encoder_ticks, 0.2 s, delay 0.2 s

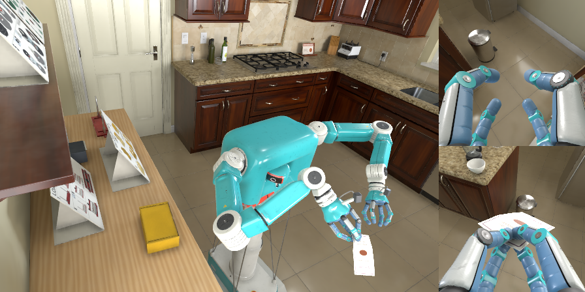R joints 73 54 -33 119 -127 91 8, 537 -178 379, 82 19 -54, -20 -79 -58, 0, tips 0 -6 122, 7 0 122, 0 7 121, -8 0 123. L joints 76 75 -77 125 -122 32 -4, 494 160 202, 57 -57 -59, -22 -80 56, 45, tips 0 29 123, 29 0 123, 0 -29 123, -29 0 123. Torso joints 475. Base. Camera 711 -878 1029, -65 53 -55, 58 81 9
2883,2658,1678,3401,600,3082,2134,0,0,-6,122,7,0,122,0,7,121,-8,0,123,2918,2906,1176,3475,662,2414,1997,45,0,29,123,29,0,123,0,-29,123,-29,0,123,475,0,0,2048

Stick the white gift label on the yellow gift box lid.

2882,2658,1678,3400,600,3081,2133,0,0,0,119,-1,0,118,4,-1,117,-1,4,119,2918,2904,1176,3474,662,2415,1997,46,0,29,123,29,0,124,0,-30,124,-29,0,123,475,2,3,2019
